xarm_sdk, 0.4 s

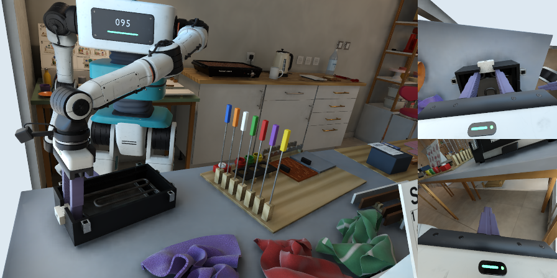R 298 -34 676, 42 82 -39, 71 -56 -43, 0. L 598 -8 806, 4 -5 -100, -79 -62 0, 43. Base. Camera 1137 244 1241, -92 8 -38, 4 99 11
right.set_servo_cartesian([297.7, -33.8, 675.7, -132.6, -54.7, 10.0])
right.set_gripper_position(0)
left.set_servo_cartesian([598.1, -8.4, 806.0, 180.0, -3.8, -52.0])
left.set_gripper_position(287)
base.move(0.0, 0.0, 0.0)

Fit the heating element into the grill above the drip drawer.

right.set_servo_cartesian([297.6, -33.5, 675.7, -132.6, -54.7, 10.1])
right.set_gripper_position(2)
left.set_servo_cartesian([597.8, -7.8, 805.0, 180.0, -3.7, -51.9])
left.set_gripper_position(374)
